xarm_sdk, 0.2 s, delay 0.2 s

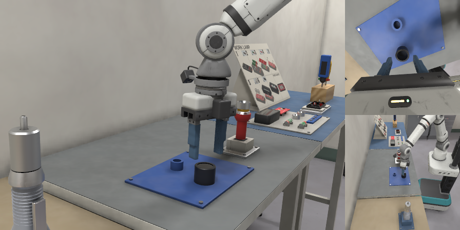R 416 373 876, 0 1 -100, -11 -99 -1, 59. Camera -62 930 1121, 71 -67 -23, -68 -73 4
arm.set_servo_cartesian([416.3, 373.1, 875.9, -179.5, 0.0, -6.6])
arm.set_gripper_position(452)

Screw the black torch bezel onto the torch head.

arm.set_servo_cartesian([416.4, 373.6, 873.0, -179.5, 0.0, -6.5])
